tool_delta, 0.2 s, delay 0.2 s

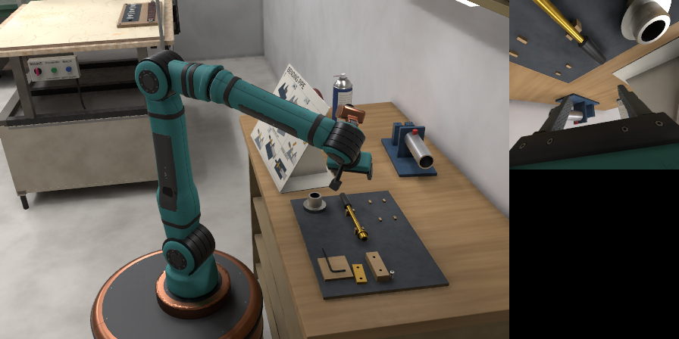R 253 753 1299, 24 75 62, -94 3 34, 84. Base. Camera 863, -2 49 87, 100 3 0

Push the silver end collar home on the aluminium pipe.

R565577474500477504500 B500500500
